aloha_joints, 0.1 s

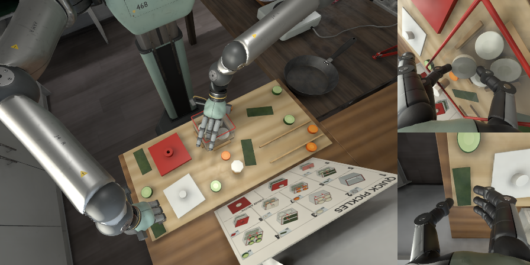R joints 95 30 -125 60 -64 20 28, 651 -334 75, 0 0 -100, -9 100 0, 38, tips 0 -29 145, 23 27 147, 0 27 147, -23 27 146. L joints 80 30 -105 117 -50 -34 119, 468 -7 67, 33 -35 -88, -61 63 -48, 47, tips 0 34 145, 23 -92 137, 0 -31 147, -23 -92 137. Torso joints 805. Base. Camera 777 -138 761, -43 11 -90, 44 89 -10
[1.389, 0.520, -1.835, 2.049, -0.866, -0.593, 2.077, 0.37, 0.000, 0.034, 0.145, 0.023, -0.092, 0.137, 0.000, -0.031, 0.147, -0.023, -0.092, 0.137, 1.664, 0.528, -2.179, 1.048, -1.109, 0.343, 0.490, 0.30, 0.000, -0.029, 0.145, 0.023, 0.027, 0.147, 0.000, 0.027, 0.147, -0.023, 0.027, 0.146, 0.805, 0.000, 0.000, 0.000]

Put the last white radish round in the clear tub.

[1.382, 0.516, -1.833, 2.042, -0.858, -0.592, 2.075, 0.26, 0.000, 0.031, 0.144, 0.023, -0.092, 0.138, 0.000, -0.027, 0.146, -0.023, -0.092, 0.138, 1.647, 0.533, -2.176, 1.041, -1.092, 0.341, 0.485, 0.30, 0.000, -0.028, 0.145, 0.023, 0.027, 0.147, 0.000, 0.027, 0.147, -0.023, 0.027, 0.146, 0.805, 0.000, 0.000, 0.000]
